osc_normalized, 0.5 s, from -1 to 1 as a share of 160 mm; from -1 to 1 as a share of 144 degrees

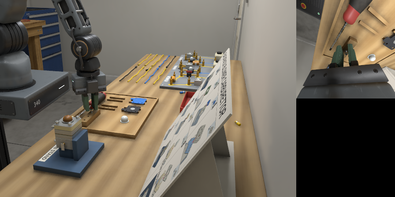R 366 -43 870, 0 -1 -100, 80 60 0, 16. Base. Camera 707 -832 1221, -18 92 -36, 98 20 1

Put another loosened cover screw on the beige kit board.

[0.113, -0.361, 0.293, 0.000, -0.001, -0.165, 0.66, 0.000, 0.000, 0.000]
